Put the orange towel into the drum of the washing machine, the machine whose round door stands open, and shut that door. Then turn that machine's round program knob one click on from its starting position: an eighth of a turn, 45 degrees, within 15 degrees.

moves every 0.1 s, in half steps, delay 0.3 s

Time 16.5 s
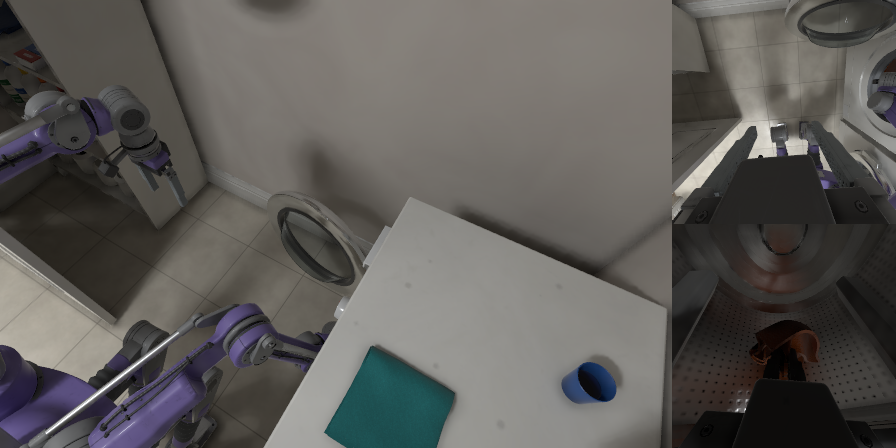C556 R546799303565557449438500421010e458684309 L403677390500600500586500450080e327616320

R500500500
hold
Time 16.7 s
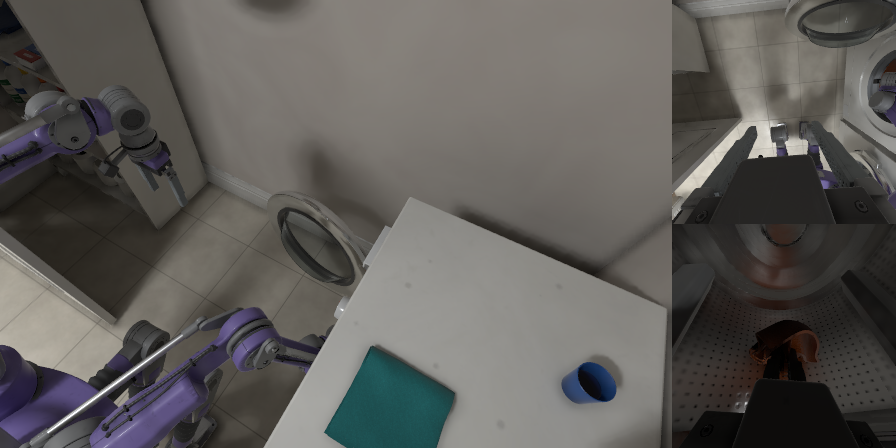C556 R548801303564559450438500421010e460686308 L403677390500600500586500450080e327616320

hold
R500500500500500500539
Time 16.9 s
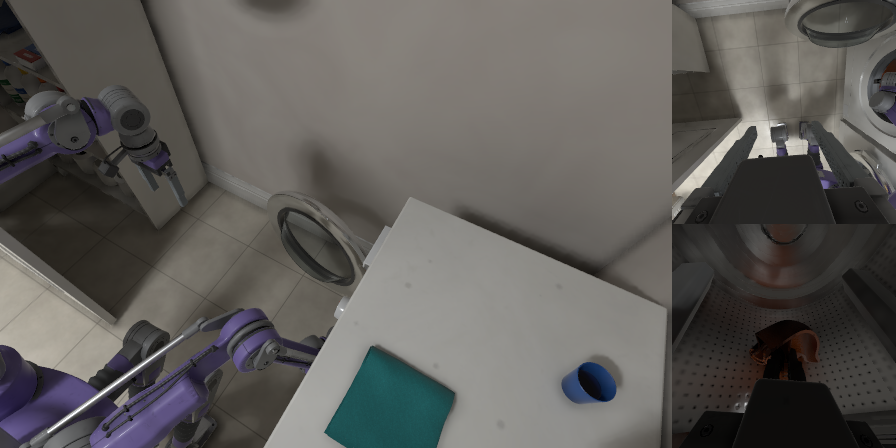C556 R548802302564559450438500421010e460686308 L403677390500600500586500450080e328616320

hold
hold
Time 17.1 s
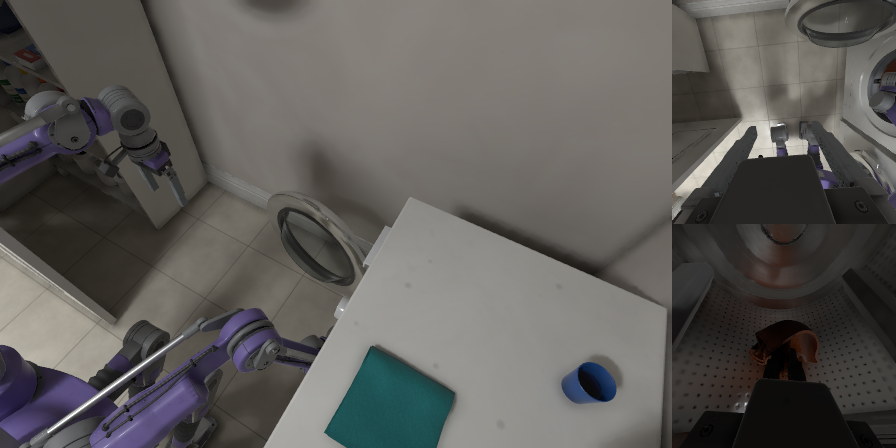C556 R548802302564559450438500421010e460686308 L403677390500600500586500450080e328616320

hold
hold
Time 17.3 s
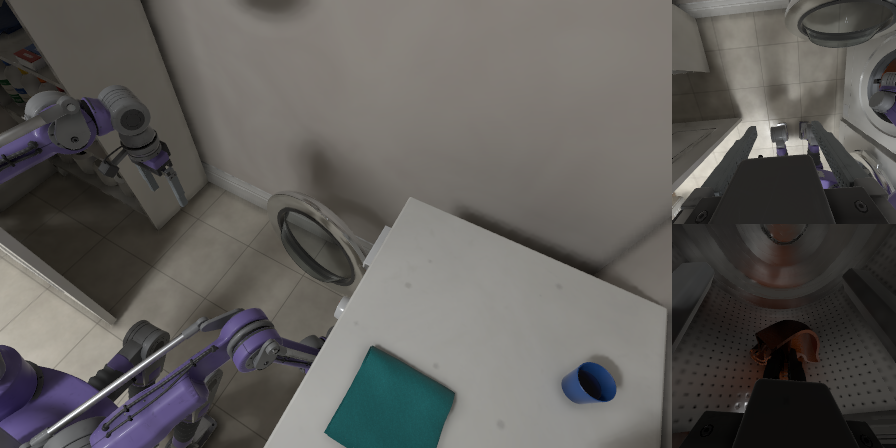C556 R548802302564559451439500421014e460686308 L403677390500600500586500450080e328616320

hold
R495494506500498500519
